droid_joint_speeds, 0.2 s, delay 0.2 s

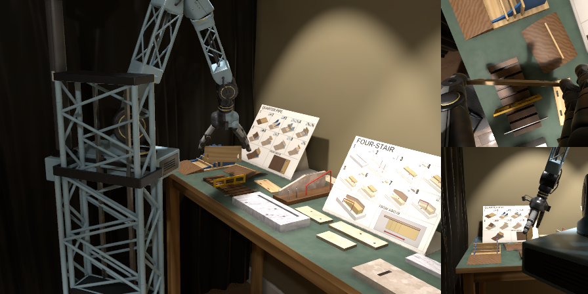R joints 61 14 33 140 33 20 0, 496 -158 1014, 33 17 -93, 49 -87 1, 152, tips 0 -92 176, 30 104 172, 0 89 178, -30 104 172. Torso joints 535. Camera -1328 -897 1505, 90 37 -25, 38 -92 1

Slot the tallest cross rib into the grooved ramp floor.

[-0.68, 0.03, -0.47, -0.16, -0.37, -0.03, 0.98, 0.06, 0.000, 0.000, 0.000, 0.000, 0.000, 0.000, 0.000, 0.000, 0.000, 0.000, 0.000, 0.000, -0.001]
